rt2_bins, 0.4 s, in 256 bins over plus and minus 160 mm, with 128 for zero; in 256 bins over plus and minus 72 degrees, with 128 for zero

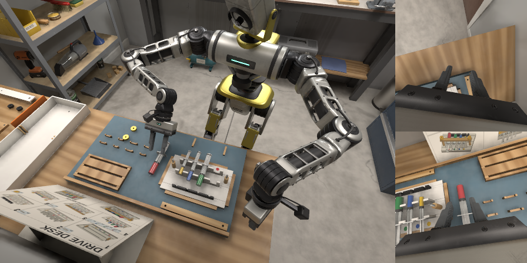R 500 -156 97, 63 11 -77, 17 -99 0, 39. L 576 269 149, 10 12 -99, 96 -28 7, 42. Base. Camera 804 201 771, -53 -31 -79, -49 87 -1

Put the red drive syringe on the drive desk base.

0 128 128 128 128 128 128 164 141 126 126 117 137 169 157 128 128 128
